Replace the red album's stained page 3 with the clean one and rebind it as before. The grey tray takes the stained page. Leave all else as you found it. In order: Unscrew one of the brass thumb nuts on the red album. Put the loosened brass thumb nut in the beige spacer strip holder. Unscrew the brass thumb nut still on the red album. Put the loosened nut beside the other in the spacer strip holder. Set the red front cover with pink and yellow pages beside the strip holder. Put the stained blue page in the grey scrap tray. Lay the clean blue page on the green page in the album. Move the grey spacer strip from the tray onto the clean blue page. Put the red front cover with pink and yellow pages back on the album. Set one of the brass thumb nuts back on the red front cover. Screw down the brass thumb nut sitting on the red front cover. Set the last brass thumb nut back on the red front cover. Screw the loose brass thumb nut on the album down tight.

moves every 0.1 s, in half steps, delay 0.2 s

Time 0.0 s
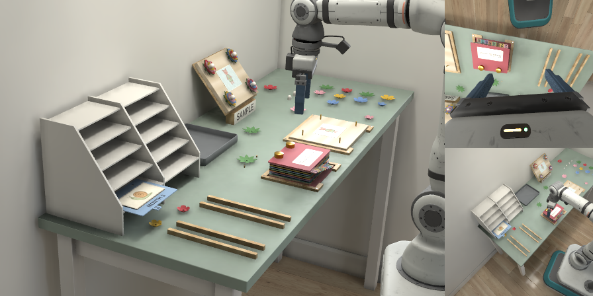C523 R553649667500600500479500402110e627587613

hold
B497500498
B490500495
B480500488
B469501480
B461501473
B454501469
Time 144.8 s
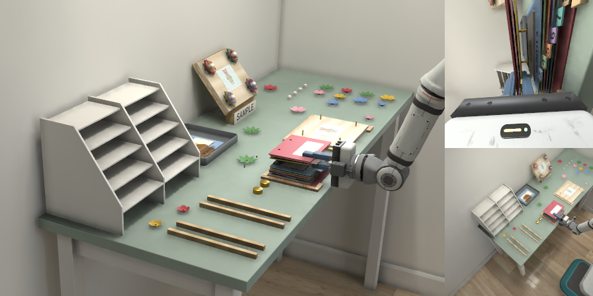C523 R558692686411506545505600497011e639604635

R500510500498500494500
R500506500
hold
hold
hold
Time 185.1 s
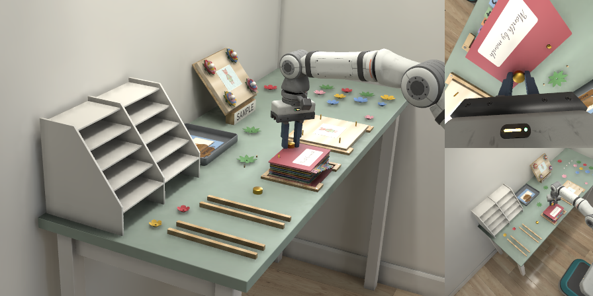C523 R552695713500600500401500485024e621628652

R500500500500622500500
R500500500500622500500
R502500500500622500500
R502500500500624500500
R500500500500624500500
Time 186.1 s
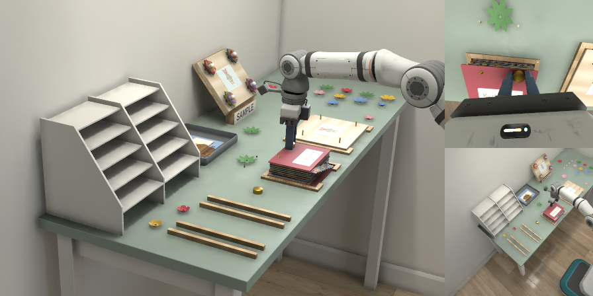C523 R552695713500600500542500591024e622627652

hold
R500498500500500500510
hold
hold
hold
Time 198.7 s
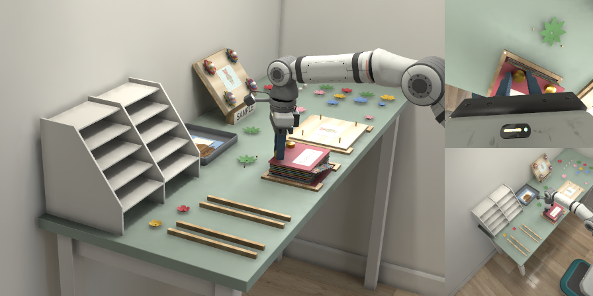C523 R543694696500600500470500595031e618623643

R502500500500378500500
R500500500500378500500
R500500500502378500500
R500498500502376500500
R500498498500376500500
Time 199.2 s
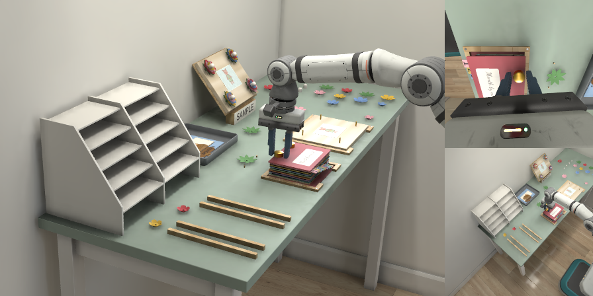C523 R543694696500600500400500504031e618623643

R500500500500378500500
R500500500500378500500
R502498500500376500500
R500500500500376500500
R500500500502378500500
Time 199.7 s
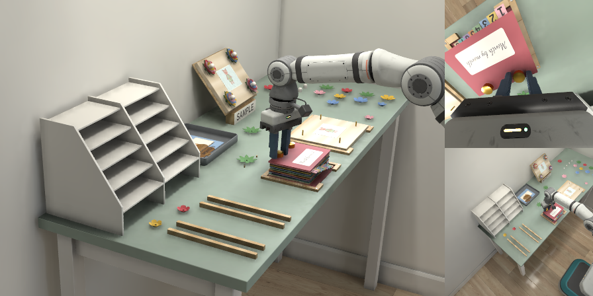C523 R543694695500600500444500417031e618623643

R500500500502378500500
R502498500502378500500
R500500500500376500500
R500500500500376500500
R500500500500378500500
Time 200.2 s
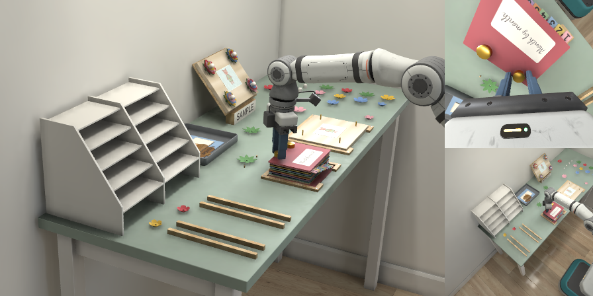C523 R543694696500600500550500413031e618623643

R502498500502378500500
R500498500502378500500
R500500500500376500500
R500500500500376500500
R500500500500386500469
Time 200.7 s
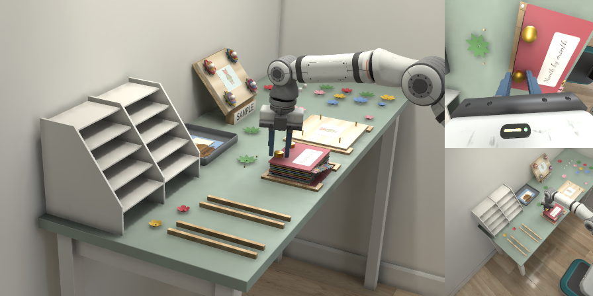C523 R543694696500600500600500507031e618623643

R500498498500428500500
R500500500500472500500
hold
hold
hold
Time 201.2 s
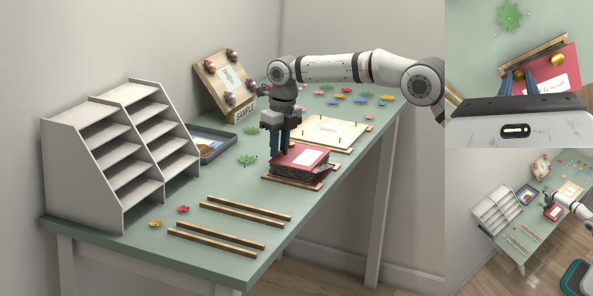C523 R543694695500600500574500567023e618623643

R502500500500508500500
R502500500500550500500
R500500500500596500500
R500500500500618500500
R500500500500622500500
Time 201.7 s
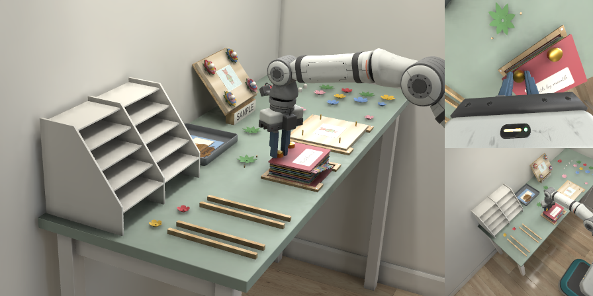C523 R543694695500600500596500527023e618623643

R500500500500622500500
R500500500500622500500
R500500500500624500500
R500500500500624500500
R500500500500622500500
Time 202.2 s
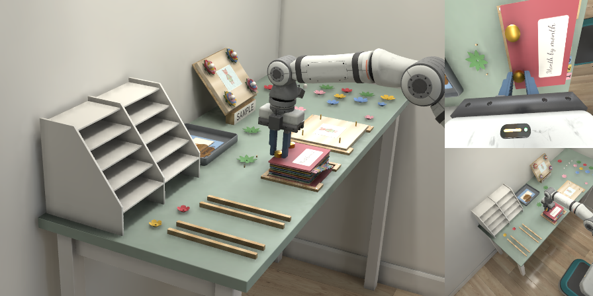C523 R543694695500600500566500425023e618623643

R500500500498622500500
R500500500498624502500
R500500500500624500500
R500500500500622500500
R500500500498622500500
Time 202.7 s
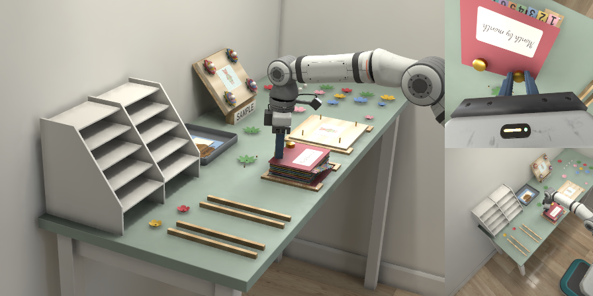C523 R543694695500600500472500404023e618623643

R500500500498624502500
R500500500500624500500
R500500500500624500500
R500500500500622502500
R500500500500622502500
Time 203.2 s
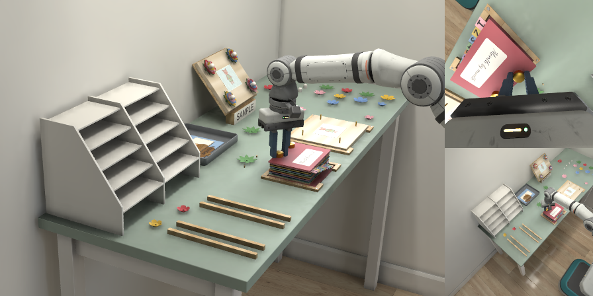C523 R543694695500600500401500483023e618623643

R500500500498624500500
R500500500498624502500
R500500500500622502500
R500500500500622500500
R500500500500624500500
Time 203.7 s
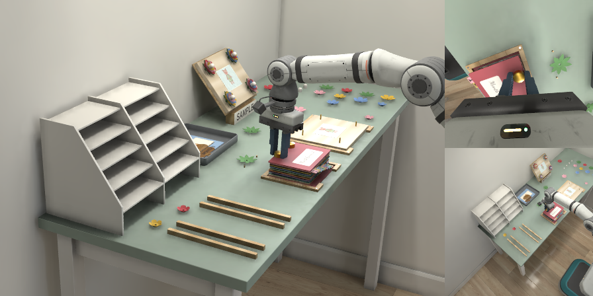C523 R543694695500600500441500581023e618623643

R500500500500624500500
R502500500500614500500
R502500500500572500500
R502500500500528500500
hold
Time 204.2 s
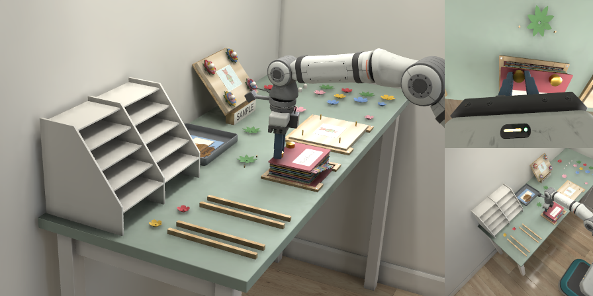C523 R543694695500600500534500594023e618623643

hold
hold
R500500500500500500510
R500500500500500500508
hold
hold
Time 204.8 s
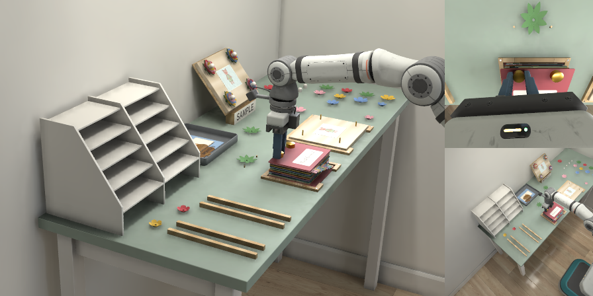C523 R543694696500600500537500593032e618623643

R500498500500474500500
R500498500500426500500
R500500500500390500500
R500500500500378500500
R500500500500378500500
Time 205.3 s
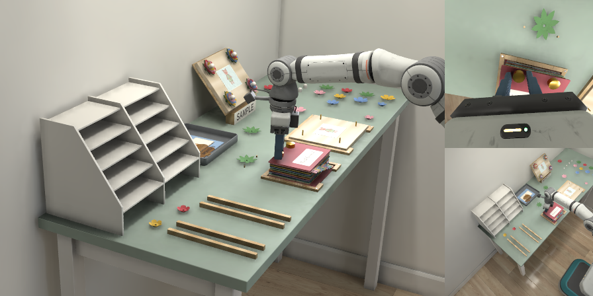C523 R543694696500600500481500598031e618623643

R502498500500378500500
R502500500500378500500
R500500500502376500500
R500500500502376500500
R500498498500378500500
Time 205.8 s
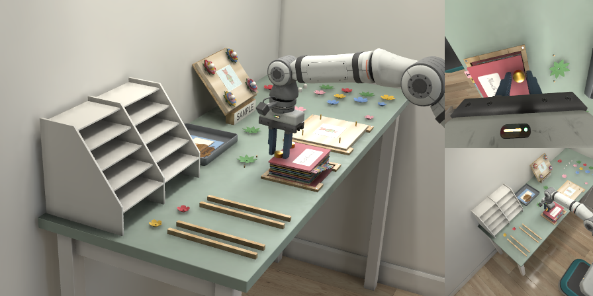C523 R543694696500600500407500536031e618623643

R500498500500378500500
R500500500500376500500
R500500500500376500500
R500500500500378500500
R500500500502378500500
